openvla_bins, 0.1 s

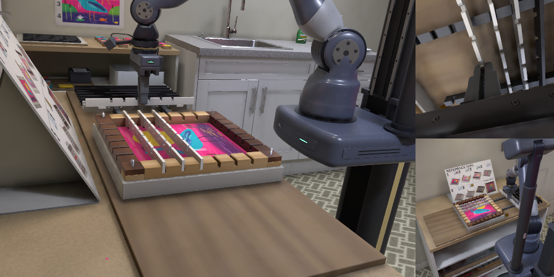R -170 -104 1048, -9 94 34, -41 -35 85, 4. Base. Camera 329, 9 -94 -34

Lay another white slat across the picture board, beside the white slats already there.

133 119 117 129 115 124 0 128 128 128
